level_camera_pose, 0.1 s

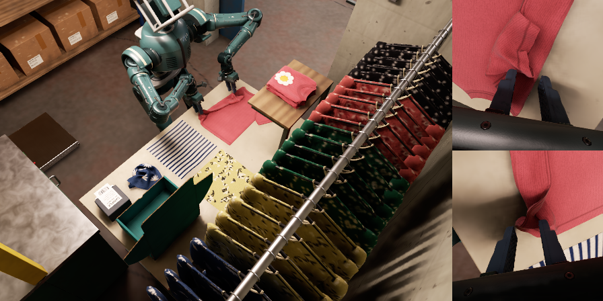R -112 1459 1193, 28 93 -24, 69 -37 -62, 30. L 75 1451 1351, 23 95 -20, -72 31 62, 30. Base. Camera 1501, 2 84 54, 100 -3 0
R472865548528593476569463438030 L519863588523595480428531562030 B500500500

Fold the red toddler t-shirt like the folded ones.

R471866549537588468565452441030 L518864588531591473431541560030
